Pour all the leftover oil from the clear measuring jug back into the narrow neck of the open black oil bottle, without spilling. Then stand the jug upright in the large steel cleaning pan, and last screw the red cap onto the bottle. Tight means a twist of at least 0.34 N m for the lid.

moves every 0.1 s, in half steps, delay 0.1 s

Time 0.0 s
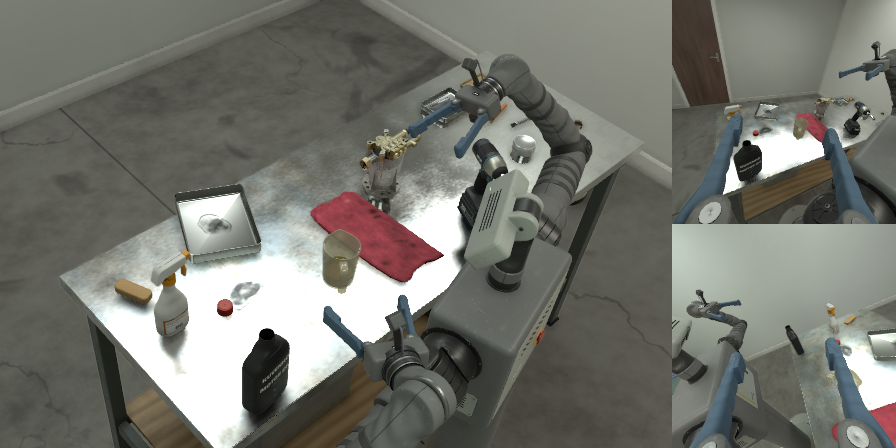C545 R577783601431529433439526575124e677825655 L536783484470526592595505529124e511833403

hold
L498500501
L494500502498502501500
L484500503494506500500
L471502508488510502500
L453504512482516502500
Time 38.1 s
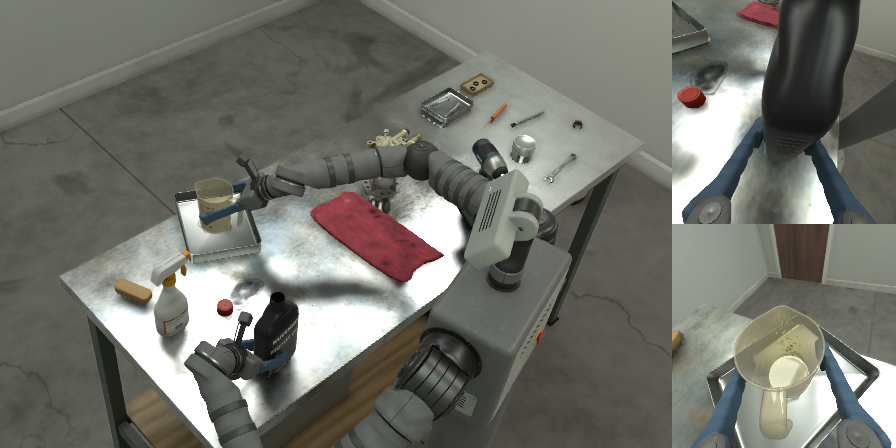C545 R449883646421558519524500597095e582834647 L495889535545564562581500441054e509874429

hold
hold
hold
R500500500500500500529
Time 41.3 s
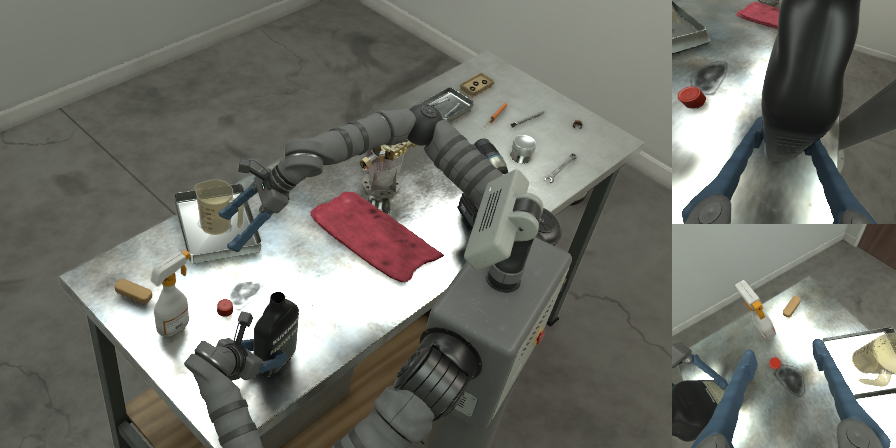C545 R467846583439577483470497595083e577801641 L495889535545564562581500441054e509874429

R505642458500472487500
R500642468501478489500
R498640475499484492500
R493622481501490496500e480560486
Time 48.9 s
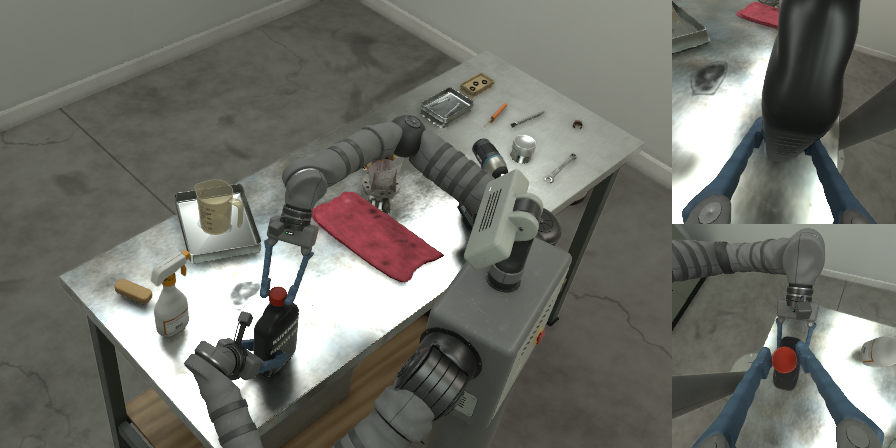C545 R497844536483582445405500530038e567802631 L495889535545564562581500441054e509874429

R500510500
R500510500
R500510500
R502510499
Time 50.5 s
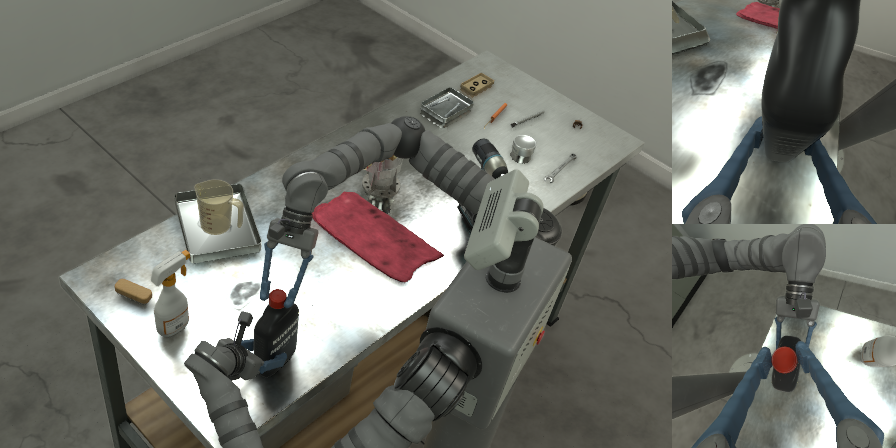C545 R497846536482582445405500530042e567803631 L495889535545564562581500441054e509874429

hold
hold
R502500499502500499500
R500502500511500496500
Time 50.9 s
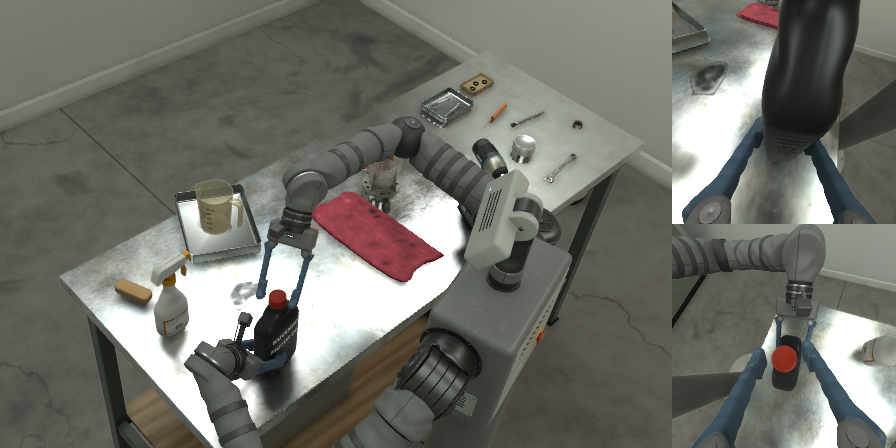C545 R497846537482582445405500530056e567803631 L495889535545564562581500441054e509874429

R501504502523500492500
R501506502534500488500
R501506504542500486500
R502506506547500484500
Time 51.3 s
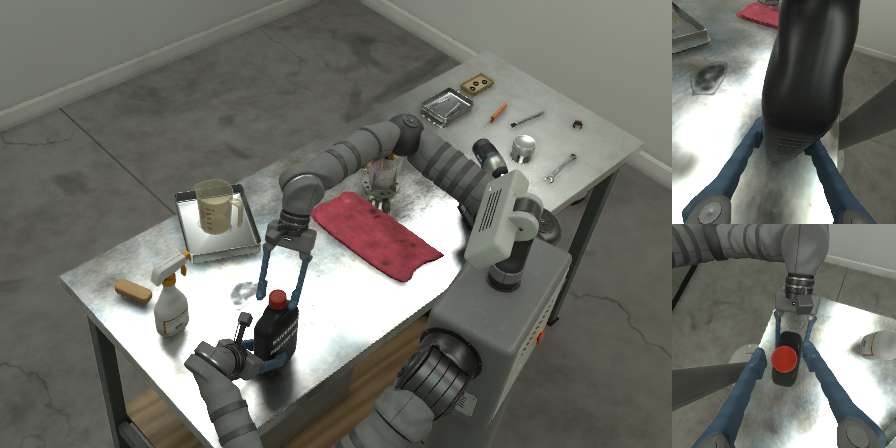C545 R497846537486588455405500530056e565798627 L495889535545564562581500441054e509874429

R503506508550500485500
R503506508550500485500
R503506508548500486500
R502504506544502487500
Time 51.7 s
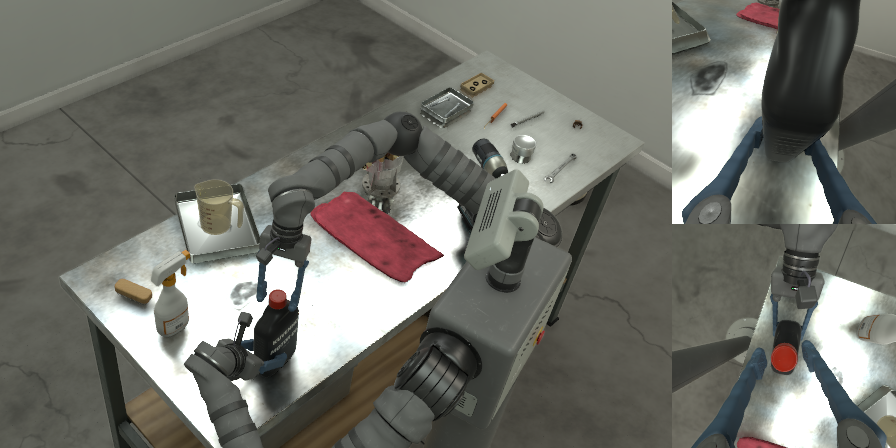C545 R497848538494598480405501530056e561786612 L495889535545564562581500441054e509874429

R502502506538494489500
R501502504526460495500
R501502504515420499500
R501500502506388500500
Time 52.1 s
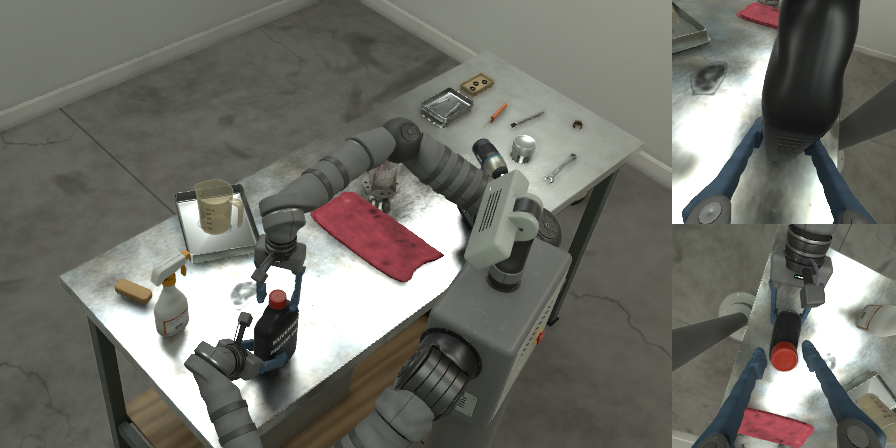C545 R498848538500600499402500520056e558779598 L495889535545564562581500441054e509874429

R500500500502372499500
R499500498500366500500
R500500500500364500500
R500500500500364500500
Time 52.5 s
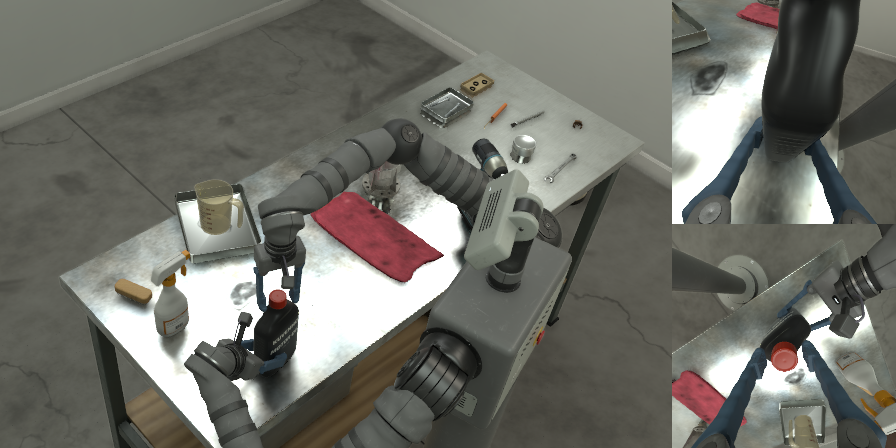C545 R498848539500600500411501454056e558778596 L495889535545564562581500441054e509874429

R500500500500366500500
R500500500499386498500
R500500500499412498500
R500500500499444498500
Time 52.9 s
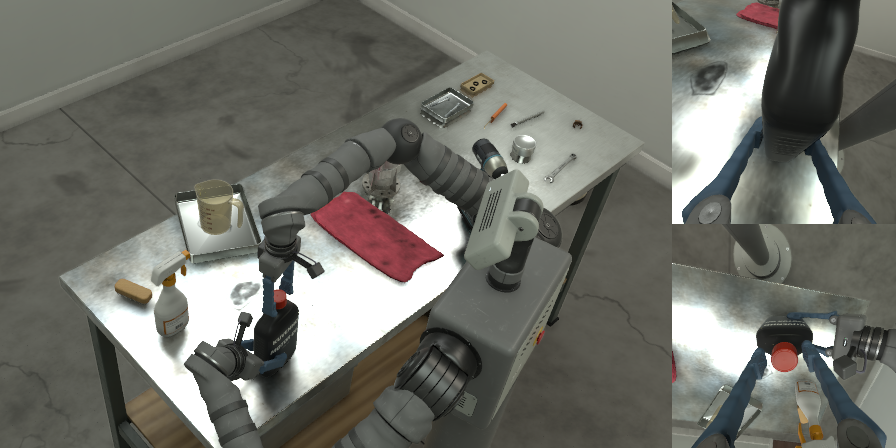C545 R498848539500600500460501408056e558778596 L495889535545564562581500441054e509874429

hold
hold
hold
hold
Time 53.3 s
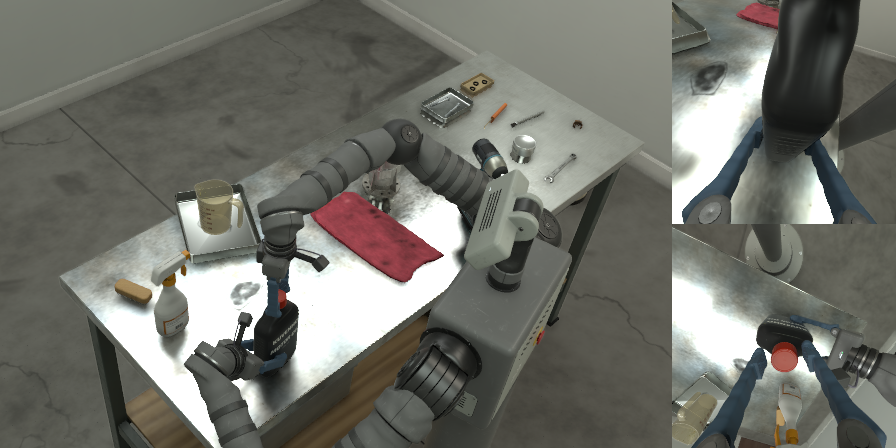C545 R498848539501600500477501403056e558778596 L495889535545564562581500441054e509874429

hold
hold
hold
hold
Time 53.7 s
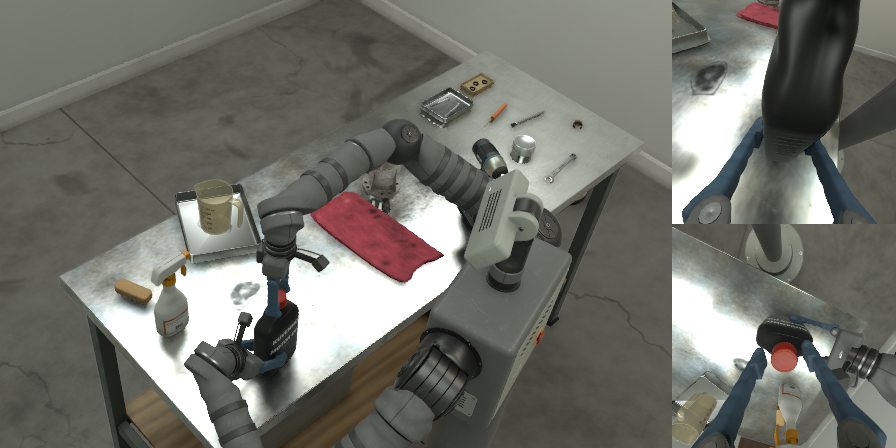C545 R498848539501600500477501403056e558778596 L495889535545564562581500441054e509874429

L501500502
hold
hold
R500500500500500500460
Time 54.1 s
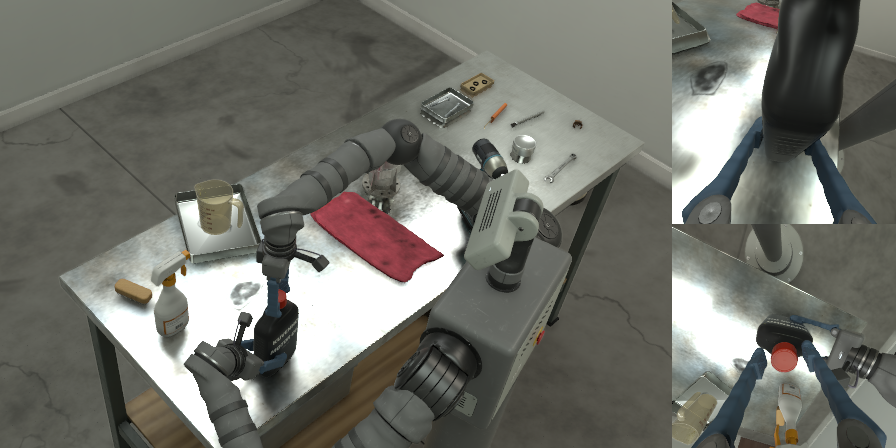C545 R498848539501600500477501403056e558778596 L495889535545564562581500441054e509874429

R500500500500500500460
R500500500500500500460
hold
hold
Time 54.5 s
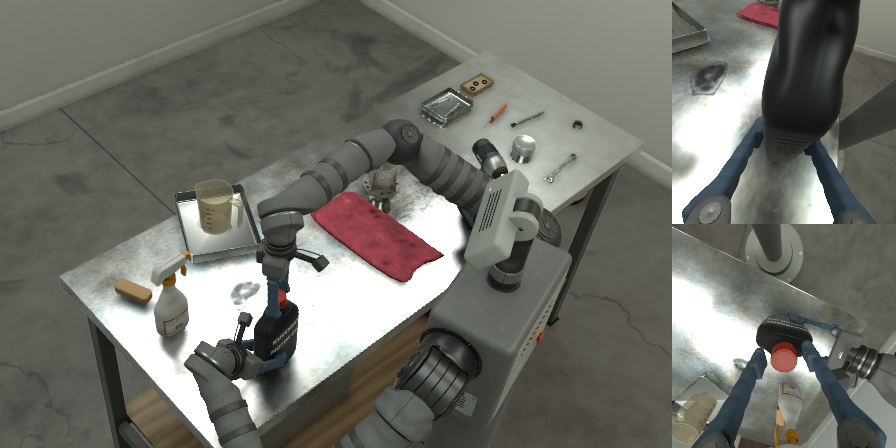C545 R498848539501600500477501403054e558778596 L495889535545564562581500441054e509874429

R500500500500500500460
R500500500500500500490
R500500500500500500490
R500500500500510500490
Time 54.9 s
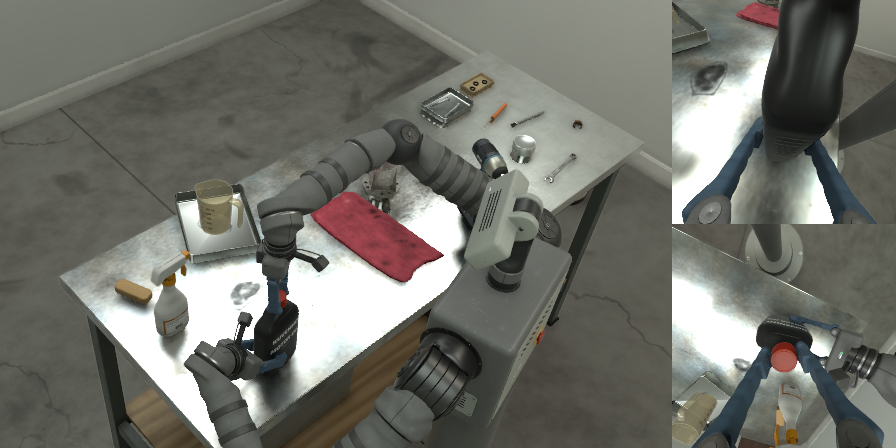C545 R498848538501600500477501403037e558778596 L495889535545564562581500441054e509874429

R501500502501530502500
R501500502501560502500
R501500502501592502500
R500502500500616500500
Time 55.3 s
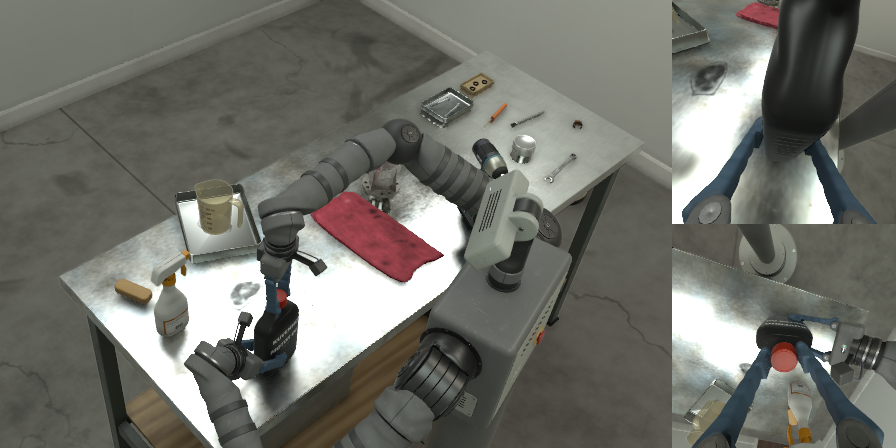C545 R498848539501600500459501409037e558778596 L495889535545564562581500441054e509874429

R500502500500630500500
R500502500502636499500
R500502500503638501500
R501502502503638501500
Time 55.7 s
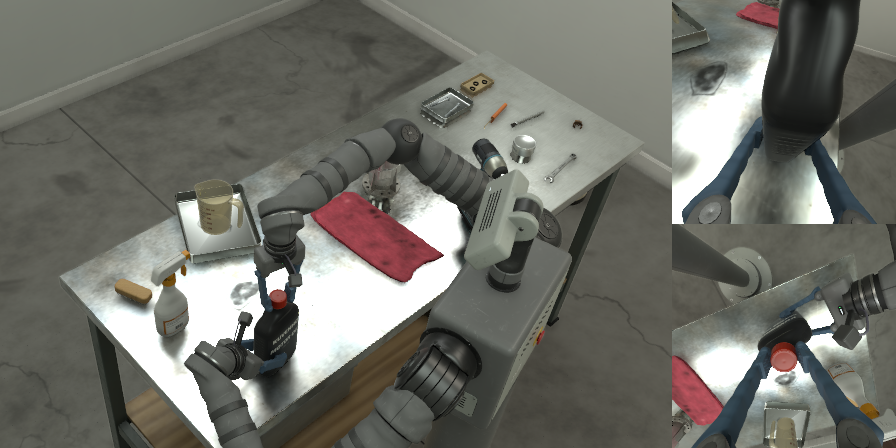C545 R498848538501600500410501456037e558778596 L495889535545564562581500441054e509874429

R501502502503638501500
R501502502502638499500
R501502502502638499500
R500502500502638499500
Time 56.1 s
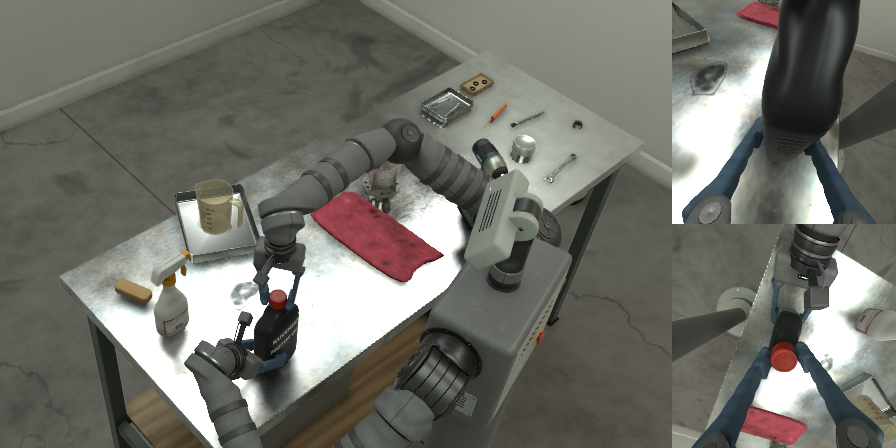C545 R498848539500600500402500520037e558778596 L495889535545564562581500441054e509874429

R501502502502638499500e498504501
R503502501502640499500
R503502501502640499500
R503502501502640499500
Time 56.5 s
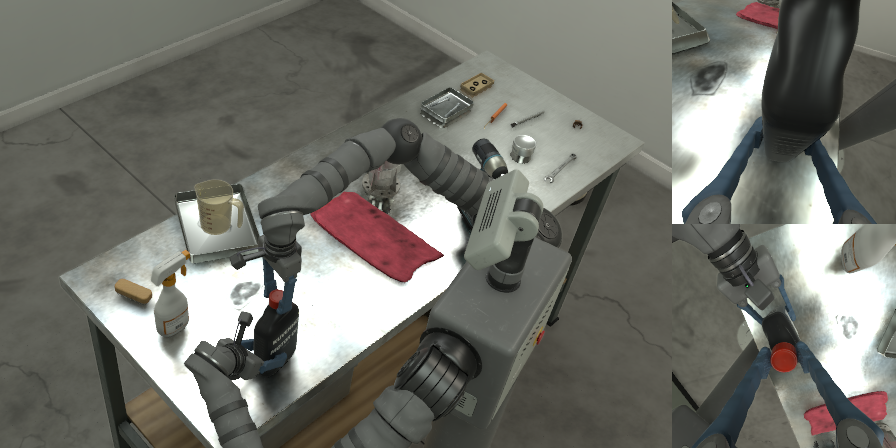C545 R497848539500600500450500587037e558779596 L495889535545564562581500441054e509874429

R502502499502638499500
R502502499502638499500
R502502499502638499500
R502502499501638497500
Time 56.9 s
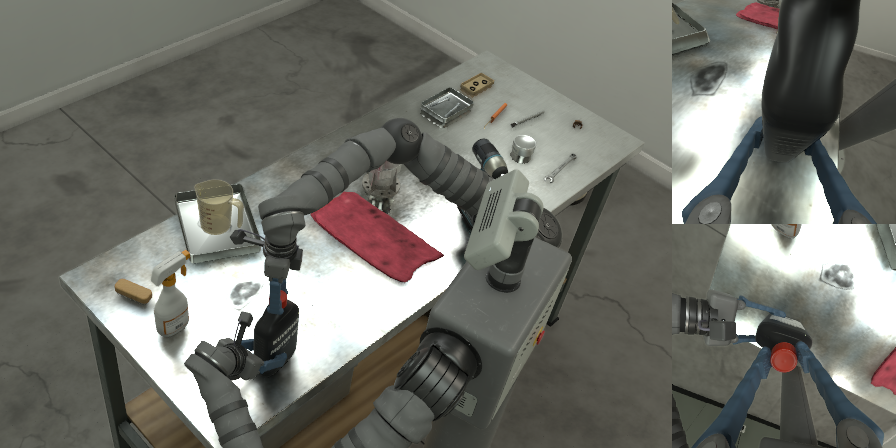C545 R497849539500600500523500597037e558779596 L495889535545564562581500441054e509874429

R501502502501638497500
R500502500501640497500
R502502499502640499500
R502500499502626499500
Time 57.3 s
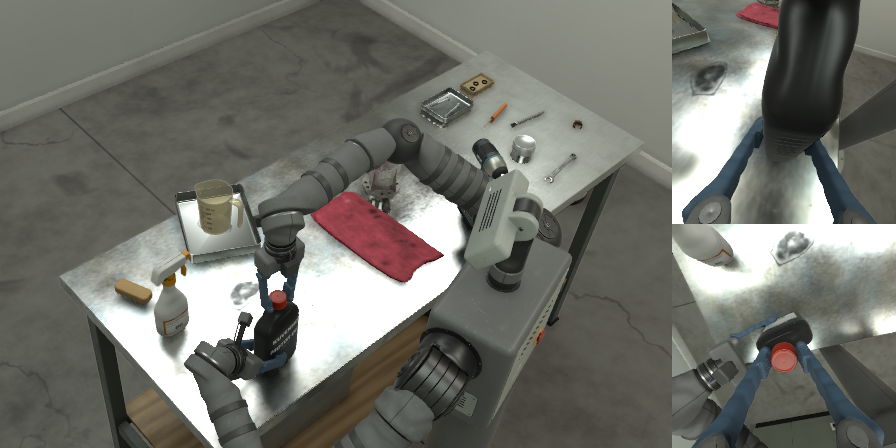C545 R497849539500600500584500555037e558778596 L495889535545564562581500441054e509874429

R502500499502604499500
R502500499499576498500
R500500500499552498500
R502500499499534498500
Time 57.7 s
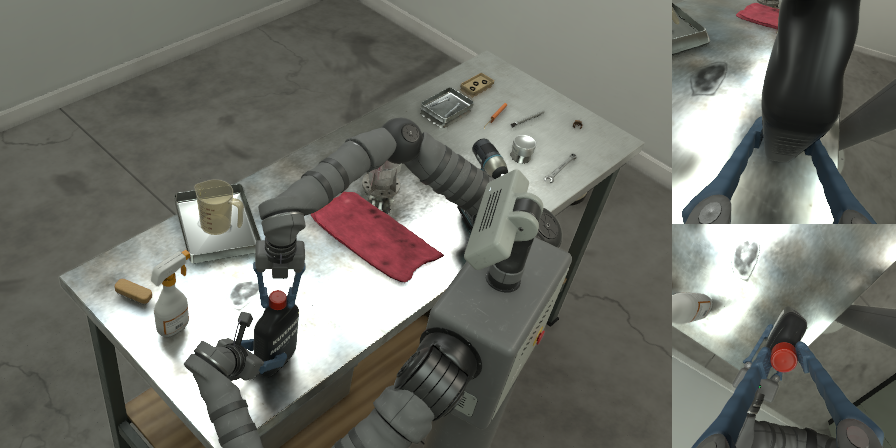C545 R497849539500600500600500503037e558778596 L495889535545564562581500441054e509874429

R502500499501524497500
R502500499499520498500
R502500499499518498500
R500500500499520498500
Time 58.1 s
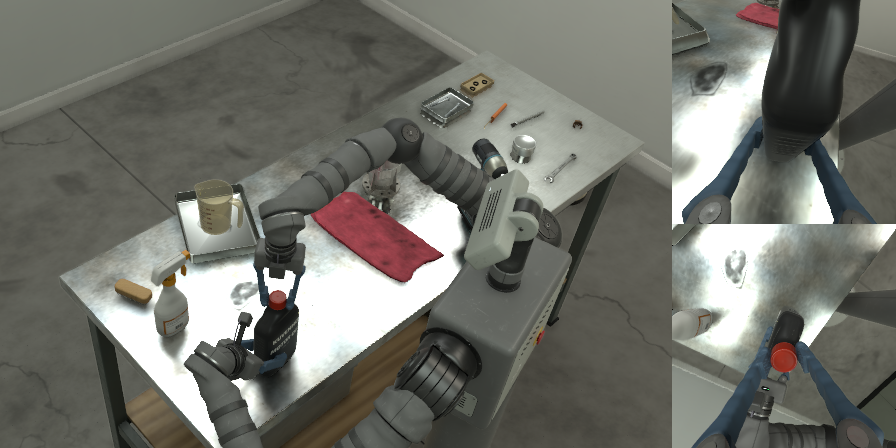C545 R498849539500600500599500488037e558778596 L495889535545564562581500441054e509874429

R500500500501520497500
R502500499501520497500
R502500499500518500500
R502500499500518500500
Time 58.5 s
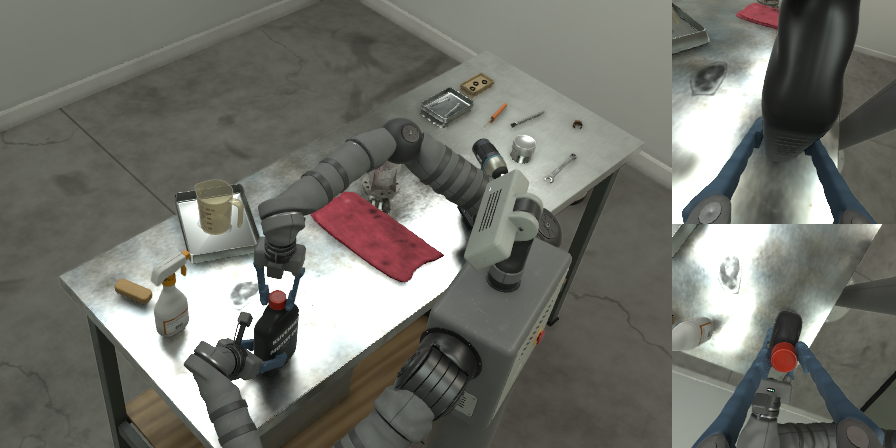C545 R497849539500600500597500478037e558778596 L495889535545564562581500441054e509874429

R500500500499520498500
R500500500499520498500
R500500500500496500500 L500500500500498500500
hold
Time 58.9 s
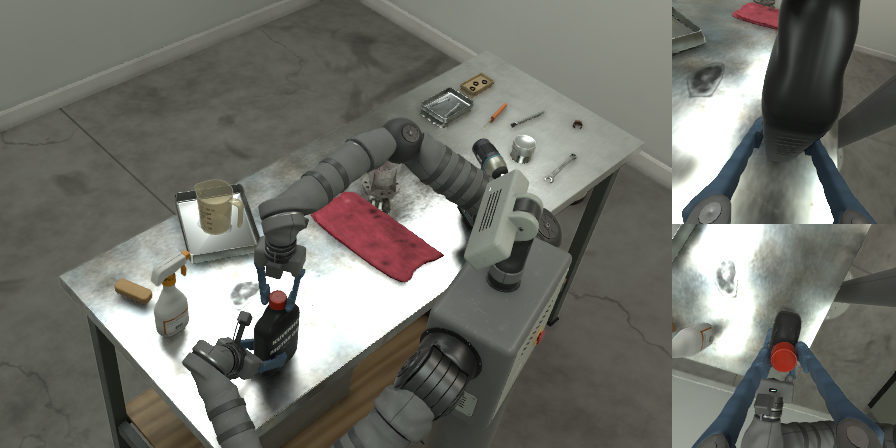C545 R498849539500600500596500472037e558778596 L495889535547564561579500439054e508874430

hold
hold
hold
R500500500500504500500
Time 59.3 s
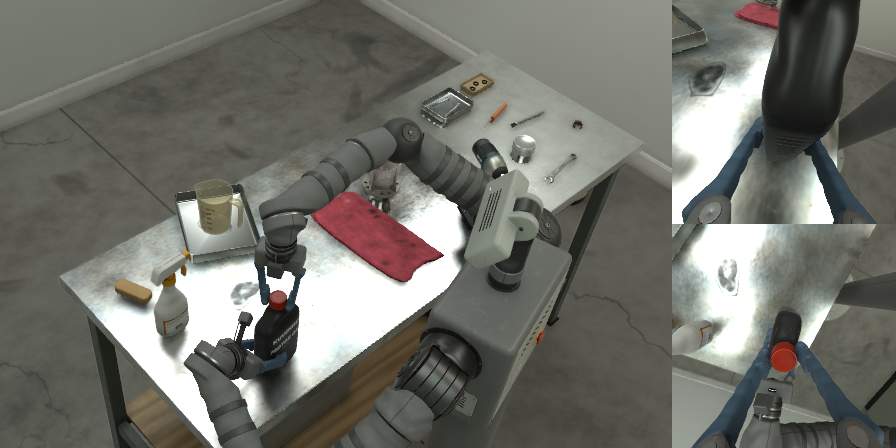C545 R498849539500600500597500475037e558778596 L495889535546564561580500440054e509874429

R500500500500510500500
hold
hold
hold
